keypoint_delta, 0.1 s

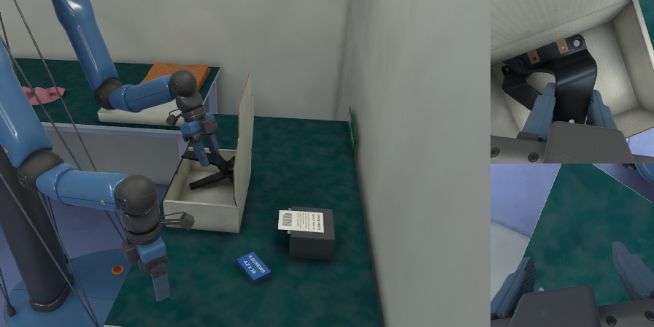R -197 709 639, 2 100 -1, -52 2 85, 94. L -100 658 1038, 30 92 -24, -61 0 -79, 39. Base. Camera 802, 0 55 84, 100 0 0

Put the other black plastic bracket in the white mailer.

R500500500 L494503441510500506498500503 B500500500
